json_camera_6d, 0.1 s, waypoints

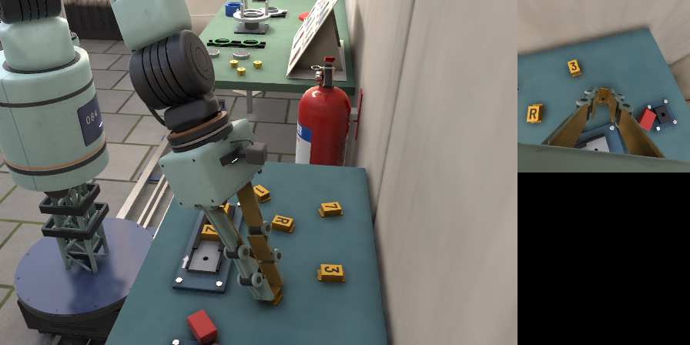R 11 164 707, 37 88 31, -53 47 -71, 22. Base. Camera 562, 0 -83 -55
{"arm": {"position": [0.011, 0.164, 0.707], "rotation": [0.766, -0.098, -0.635, -0.529, 0.466, -0.709], "gripper": 0.022}, "base": [0.000, 0.000, 0.000]}

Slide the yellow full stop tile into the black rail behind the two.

{"arm": {"position": [0.007, 0.147, 0.696], "rotation": [0.769, -0.103, -0.630, -0.522, 0.467, -0.714], "gripper": 0.012}, "base": [0.000, 0.000, 0.000]}
